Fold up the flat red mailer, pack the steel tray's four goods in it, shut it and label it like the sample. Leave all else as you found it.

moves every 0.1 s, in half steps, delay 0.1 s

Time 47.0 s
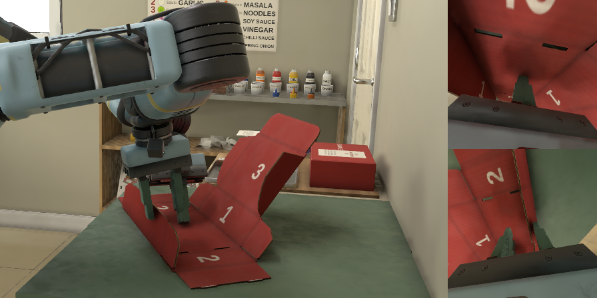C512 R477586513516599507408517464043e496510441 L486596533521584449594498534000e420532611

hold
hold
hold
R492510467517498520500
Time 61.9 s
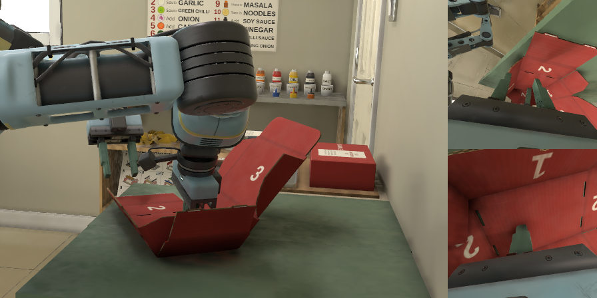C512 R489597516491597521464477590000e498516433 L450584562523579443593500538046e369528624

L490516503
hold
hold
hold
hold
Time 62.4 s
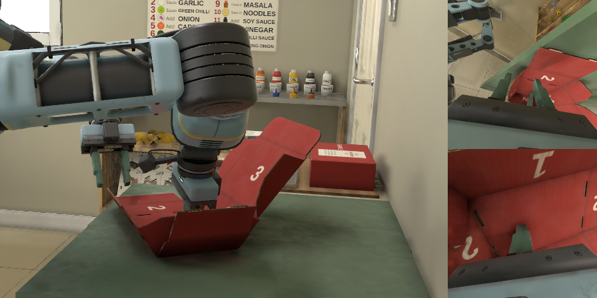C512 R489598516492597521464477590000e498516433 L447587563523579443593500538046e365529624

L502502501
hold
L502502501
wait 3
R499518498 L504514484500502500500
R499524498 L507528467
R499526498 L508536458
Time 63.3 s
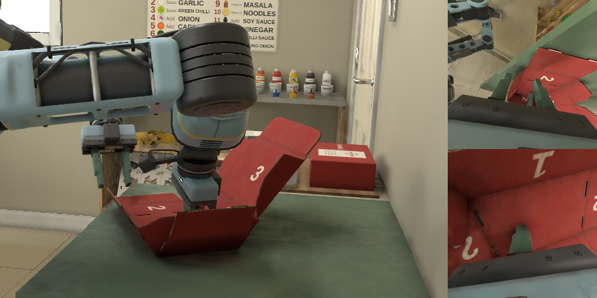C512 R489598516492597521464477590000e498516433 L448588562523579443593500537046e367530624

L509532462
L521510479
L536488495e534490500
L543478504
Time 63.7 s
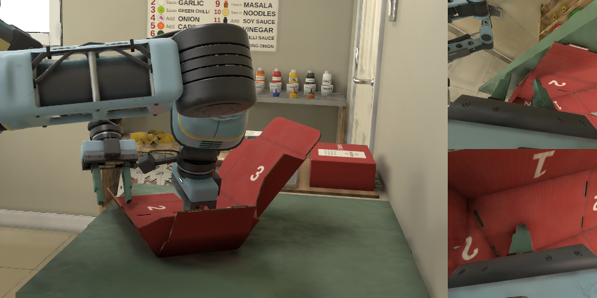C512 R489598516492597522464477590000e498517433 L450594554523579443593500537046e375532624

L545480505
L549484504498500499500
L552486501495500497500
L548490485491500497500
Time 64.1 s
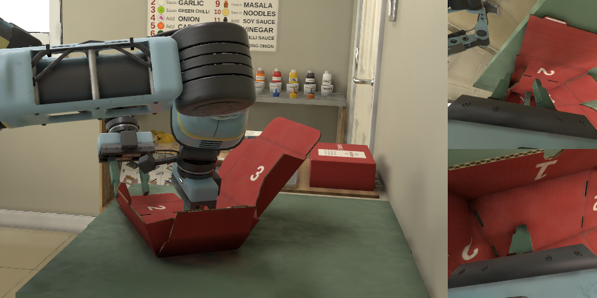C512 R489598516492597522464477590000e498516433 L459589555523578442593500537047e382530624

L541492469484500495500
L529496458479500492500
L517502453479498492500
L504510453481498493500
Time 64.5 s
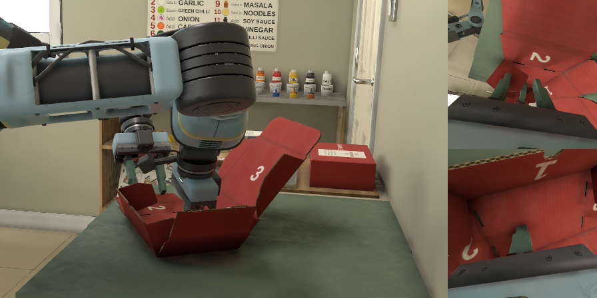C512 R489598516492597522464477590000e498516433 L468588549526571434593500536046e389533623

L497512457483500493500e504514499
L497508476
L499502498
L505496530510500505500
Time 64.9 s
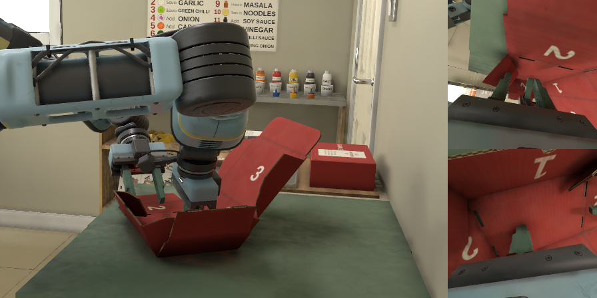C512 R489598517492597522464477590000e498516433 L468589541529562427593499537046e390536622

L506492561522500510500
L500490584526500511500
L497496593524500509500
L510498601519500507500
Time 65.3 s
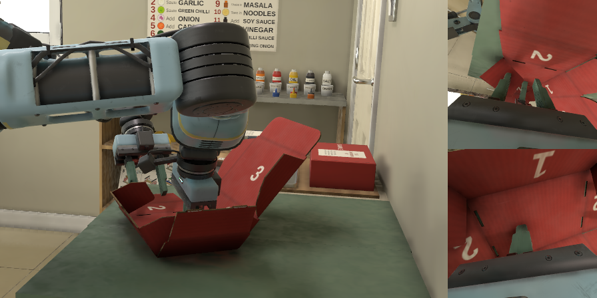C512 R489598517492597522464477590000e498516433 L468587552525572435593500537046e388532623

L531498603512500505500e498488501
L564500587e534494494
L590506562502500501500e567502486
L589516531e576510481
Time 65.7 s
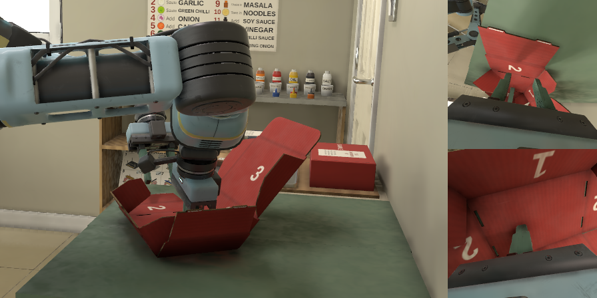C512 R489598517492597522464477590000e498516433 L474586572523578442593500537046e388530623

L575526505e567514480
L551538476e553514482
L529540458
L504514459
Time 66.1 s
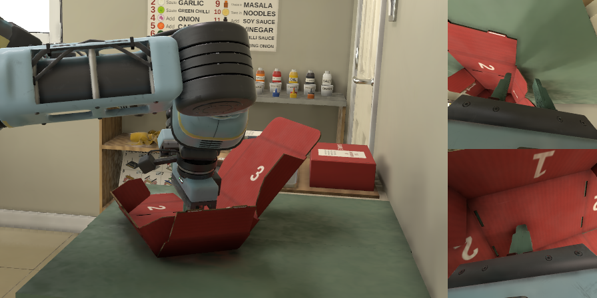C512 R489598517492597522464477590000e498516433 L489591575522579443593500536046e403533619

L484484469
L474472477501500498500
L468476478501500496500
L465488475501500491500
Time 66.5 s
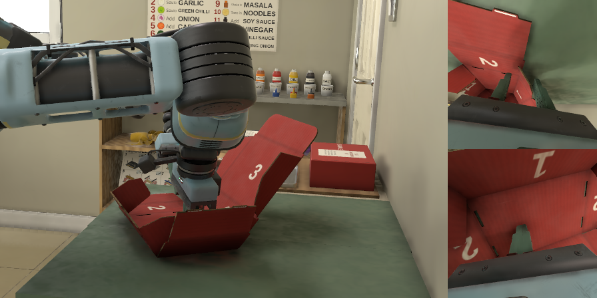C512 R489598517492597522464477590000e498516433 L487590567523579443593499537046e402532620

L464498471502500485500
L474498462497502482500e466496510
L489496451490504482500
L509496447483504484500
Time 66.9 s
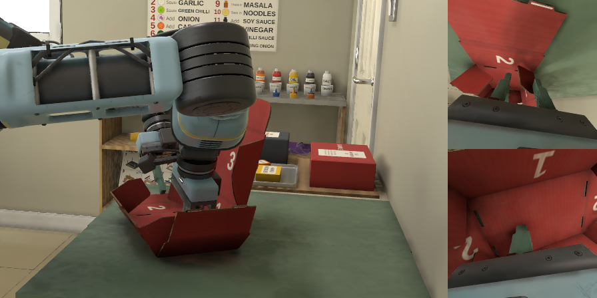C512 R489598517492597522464477590000e498516433 L479588561531576443592490537047e394531622

L520504450480502489500
L531512459479502492500
L532516467481504493500
L522512483488502495500
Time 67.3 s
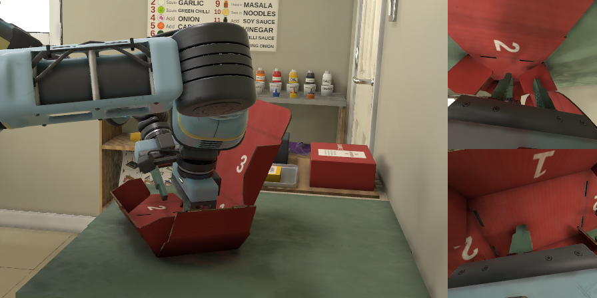C512 R489598517492597522464477590000e498516433 L483588550537565434592486537046e397535621

L508504498498500499500
L486494517508498506500
L471488534517498509500
L470490551522498510500e476462509
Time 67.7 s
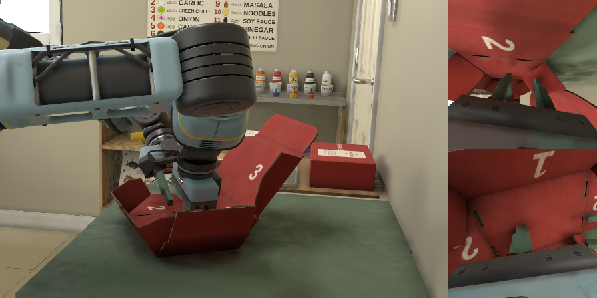C512 R489598517492597522464477590000e498516433 L484589549537563432592486537046e397537621

L477498555522498512500e478464509
R499526498 L490502536513498509500
L498502513
hold
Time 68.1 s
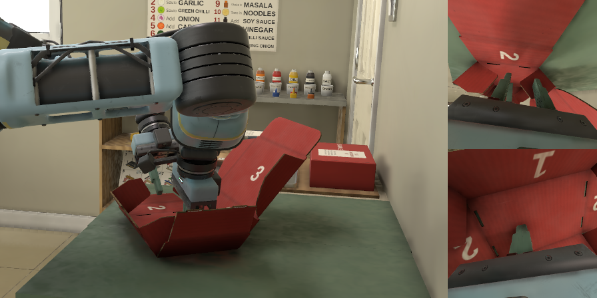C512 R489598517492597522464477590000e498516433 L479588558533574442592487536046e393531622

hold
L482502531503480524503
L460502560506460546500
L453500571506450553500
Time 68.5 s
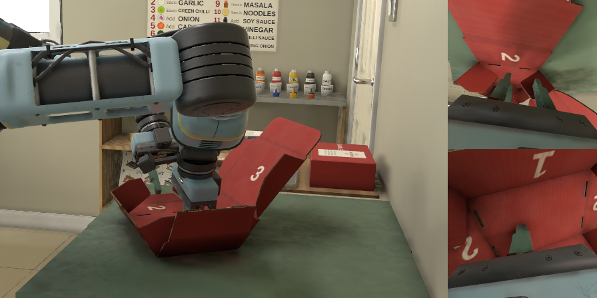C512 R489598517492597522464477590000e498516433 L477588561531577444591493541049e392530623

L457502565505446551500
L469504549508442546500
L483508532509438537500e496478501
L489510520512434532500
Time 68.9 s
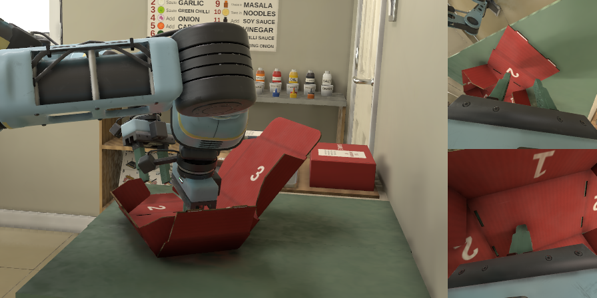C512 R489598517492597522464477590000e498516433 L467588574521588457565520573049e386526624

L492510515516432531500
L494510514515434529500
L493512512515432529500
L491512513515432529500
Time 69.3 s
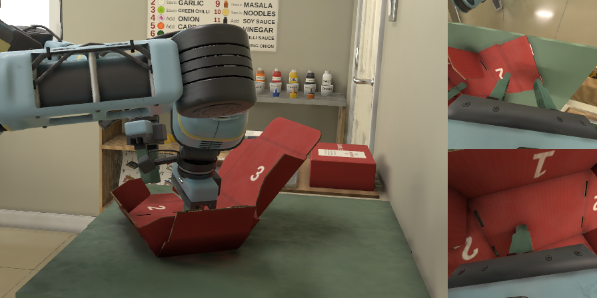C512 R489598517492597522464477590000e498517433 L465589577517596476517521596049e388522623

L491512511514436527500
L493524511511450522500e527492494
L495534506507468515500e522498496
L499536504502484506500e513506496
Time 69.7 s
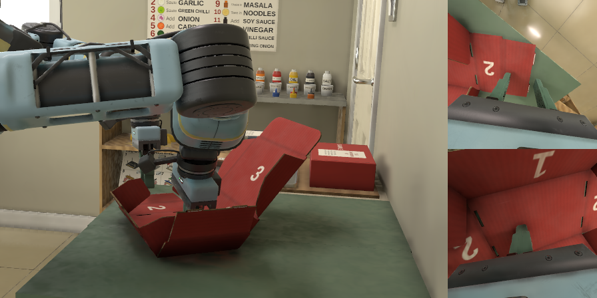C512 R489598517492597522464477590000e498517433 L463593579506599490470511595049e395520622

L501530502
L504516493500500500500
L507508483
L510506478
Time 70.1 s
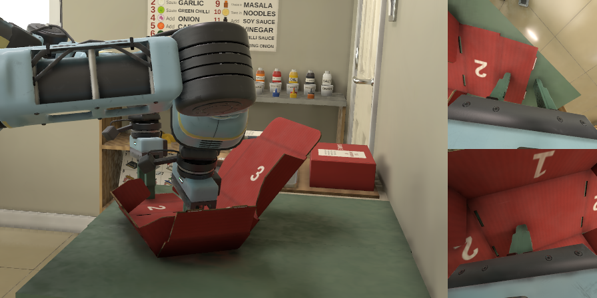C512 R489598517492597522463477590000e498516433 L462598580504600492463509593050e397521621

L509506476
L507504483
L505500488
L505494490
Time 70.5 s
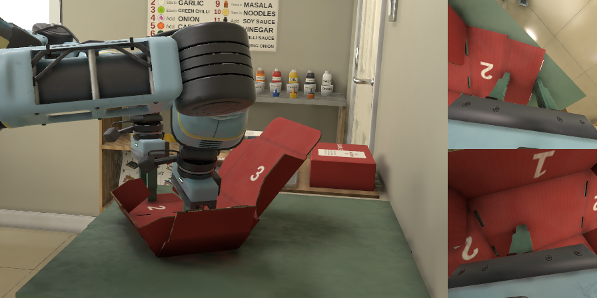C512 R489598517492597522463477590000e498516433 L464598577503600494463507593051e400521620

L505488490498502501500
L507482488505502503500
L508480485512500507500
L509480481531500512500
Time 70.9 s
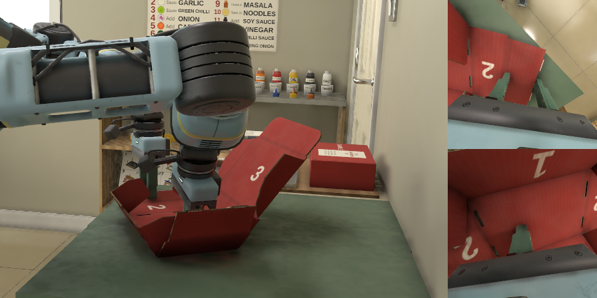C512 R489598517492597521463477590000e498516433 L464596577502600496463504593051e402520620

L511480476548502519500e602460444
L512484471557504522500e622460421
L512488471549502518500e607476419
L508500485504502501508e519498486
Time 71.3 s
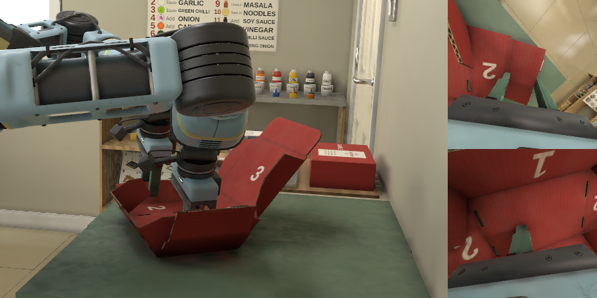C512 R489598517492597521463477590000e498517433 L465591574488595529465469588052e421513609

L499512504455502484500e422520559
L494516521434502476500e372534587
L491514526437500477500e371536571
L493520525451500482500
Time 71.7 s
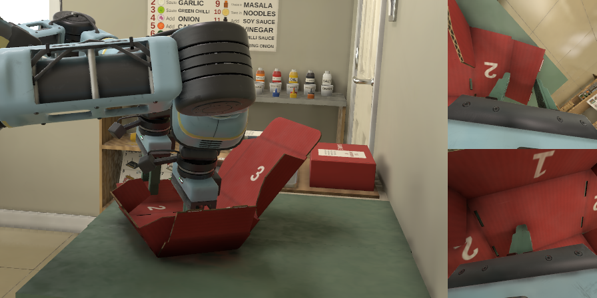C512 R489598517492597521463477590000e498516433 L464591575495599514464485592051e412515615

L494528523464500486500
L500526506477500492500
L507516489486500496500
L512502478491500497500
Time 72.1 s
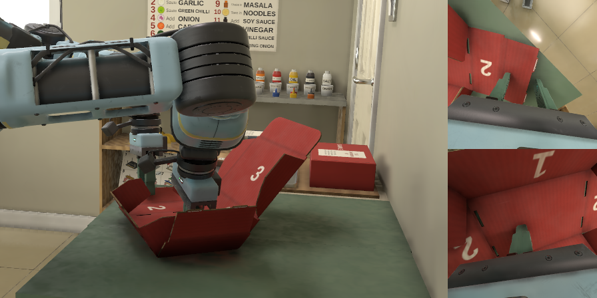C512 R489598517492597522463477590000e498516433 L463596579505599486464515592050e395522622

L511490476491500497500
L510478478
L513470473496500499489
L513470467495500497500
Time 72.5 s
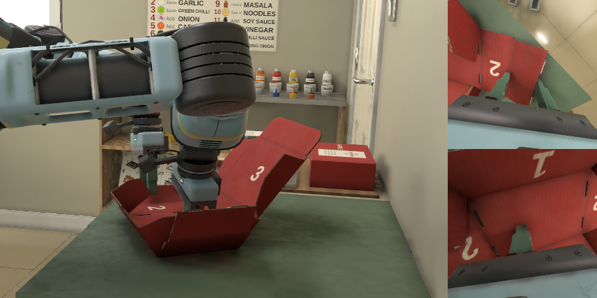C512 R489598517492597521463477590000e498516433 L464594575508598481464521591052e395522622

L514474471493500498473
L511482480491500499500
L507490489493500498473
L502498501499500498500
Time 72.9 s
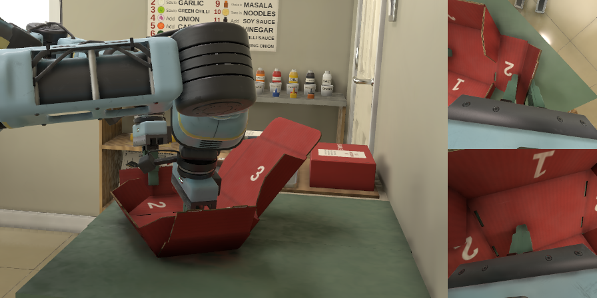C512 R489598517492597522464477590000e498516433 L466588569509597477464525590019e397520621

L499502509504500501500
L499504509505500503500
hold
hold
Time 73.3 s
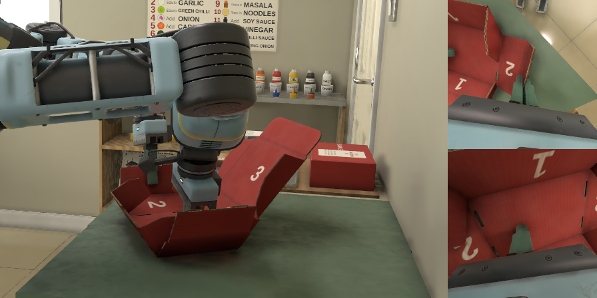C512 R489598517492597522464477590000e498516433 L466588569510597477464525590003e397520621

Re501514504 L503480497510502505500e520478492
L508460485519502509500e541464483
L513456473524502509500e557460474
L515462468522502510500e562460469
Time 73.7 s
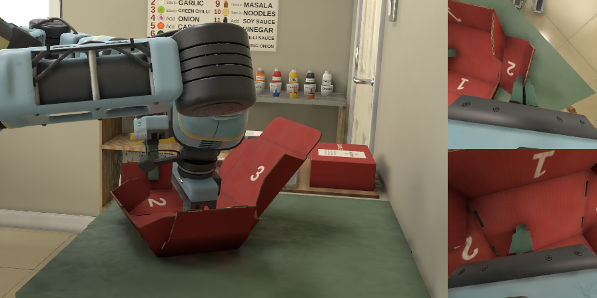C512 R489598517492597522464477590000e498517433 L467584567507598483464519591003e401517619

L517468461521502508500e567460461
L518474457521500508500
L520482454521502508500
L521488452519502509500
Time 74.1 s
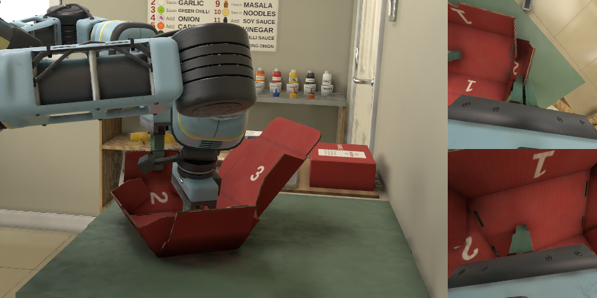C512 R489598517492597522464477590000e498517433 L470577559501600499463501593003e415509612

L521496452519502509500
L517502459517502507500
L503502497500502500500
L486502538479500492500e441512553
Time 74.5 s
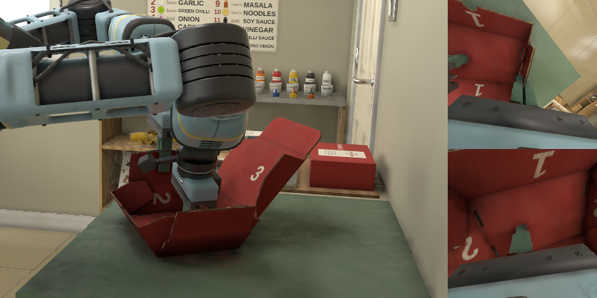C512 R489598517492597522464477590000e498517433 L474575550494599515463484592003e430505599

L479506561465500488500e400526585
L480512558458500486522e391544581
L487510540457500484500e398546564
L491502526460500485523
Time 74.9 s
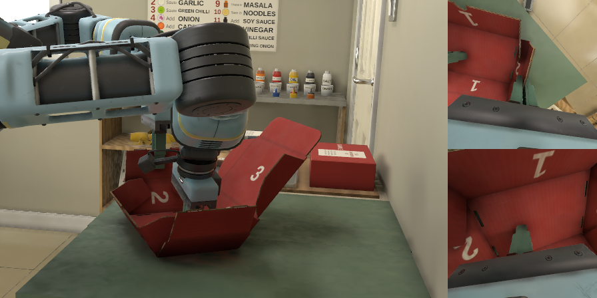C512 R489598517492597522464477590000e498517433 L470576559503600493463508593009e412510613

L494476523470500490500
L494450527479502494505
L495436525491508497500
R501518496498500501510 L495440518501516498511
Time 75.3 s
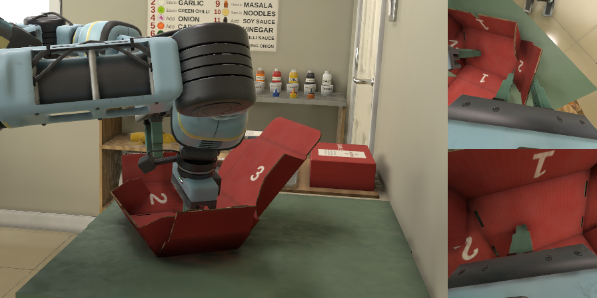C512 R489598517492597522464477590000e498517433 L468569565512594470467533588037e395515621

R500474487499500502508 L501464504511534497500e514476492
R503426474499500502511 L507492489517554493512
R508392466504500499500e493440444 L508504479520564492500
R511392453505500494515e489438430 L506504479522566491511
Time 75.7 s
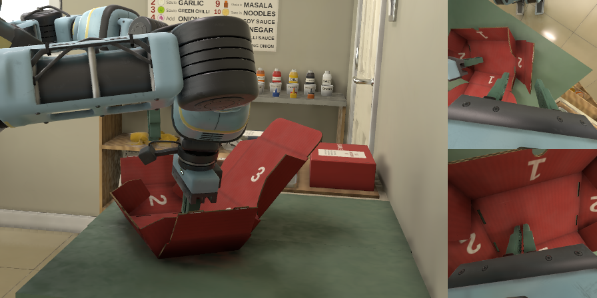C512 R489588514491597522464476590014e498509426 L468563565508596475496525597060e400511619

R521414431507500489500e485452410 L507504481520564492500
R533434410510500486511e480468385 L509508483519566492511
R542448397512500486500e472484373 L511512480517566495500
R543458395512498484507e464498369 L510514478514566498511
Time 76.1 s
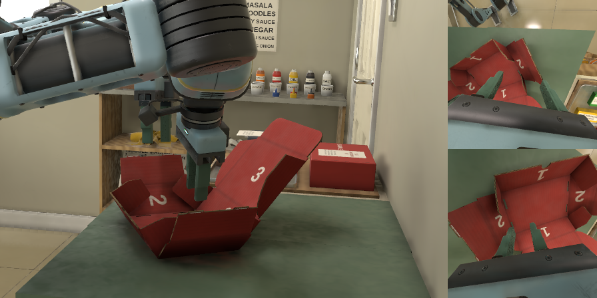C512 R493572500498596527462474589036e495502410 L470564562504599486538512592083e406510616

R543486395516498485500e457526367 L511516480513568500500
R542514397519498488509e450546369 L513516481513568500511
R538548411521496494500e451564387 L513520481512566498500
R530570434520496498504e457562415 L511524482510560499500
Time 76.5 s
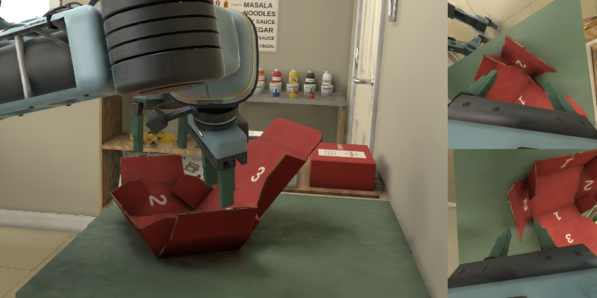C512 R503568478508592539458468585052e486507381 L472567558500600495578503563105e415509612

R513580475518496503500 L507542489506538500500
R498574507514496504500 L501556498502518501500
R496540516509498501500 L501538502
R498516507
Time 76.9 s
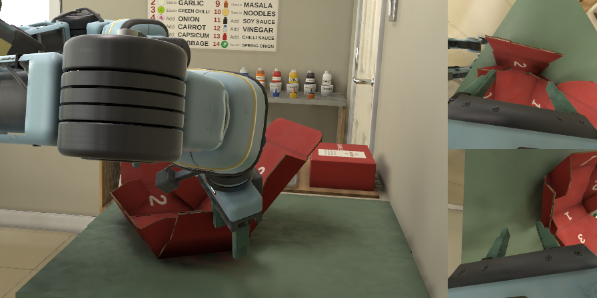C512 R506583471506586551455456578056e482518371 L474575555500600501593500537105e420513609

L499500498
L499500498
hold
hold
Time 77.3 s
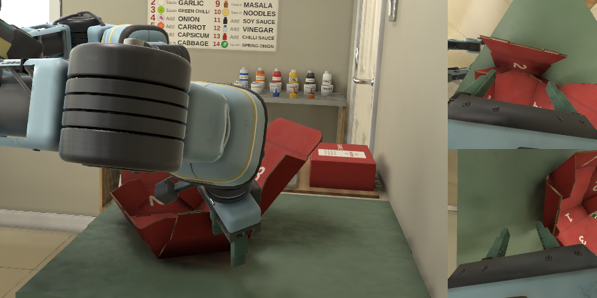C512 R506585471505585552456455577056e482519371 L474577555500600500593500536105e421514609

hold
L498500501
hold
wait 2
R499496502 L501508496
